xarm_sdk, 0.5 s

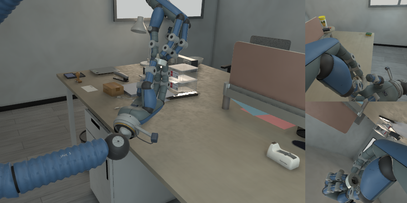R 775 351 385, 7 40 91, 17 90 -41, 45, tips 26 38 198, 43 110 200, 11 108 199, -19 69 90. L 784 371 435, -15 -42 -90, -95 30 2, 14, tips 27 -53 198, 42 -91 200, 11 -95 199, -19 -68 92. Camera 968 -557 625, -21 91 -37, 97 23 2
right.set_servo_cartesian([775.1, 351.5, 385.1, -24.2, -0.5, -10.8])
right.set_gripper_position(248)
right.move_thumb(25.9, 37.9, 198.3)
right.move_index(42.6, 109.7, 200.0)
right.move_middle(10.8, 107.6, 199.4)
right.move_ring(-18.6, 69.0, 89.7)
left.set_servo_cartesian([784.1, 370.6, 435.1, 178.7, -26.4, -106.8])
left.set_gripper_position(76)
left.move_thumb(26.6, -53.1, 198.2)
left.move_index(42.2, -90.8, 199.8)
left.move_middle(11.4, -94.7, 199.1)
left.move_ring(-18.7, -68.0, 92.0)

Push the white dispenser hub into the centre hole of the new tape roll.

right.set_servo_cartesian([775.1, 351.5, 385.3, -24.2, -0.6, -10.9])
right.set_gripper_position(165)
right.move_thumb(27.8, 54.7, 195.3)
right.move_index(40.9, 100.6, 198.0)
right.move_middle(10.9, 101.6, 197.4)
right.move_ring(-18.5, 69.0, 89.6)
left.set_servo_cartesian([783.4, 369.1, 430.7, 178.2, -26.0, -107.1])
left.set_gripper_position(1)
left.move_thumb(27.2, -58.8, 197.0)
left.move_index(40.8, -87.3, 198.7)
left.move_middle(11.2, -92.8, 198.3)
left.move_ring(-18.7, -68.0, 92.1)
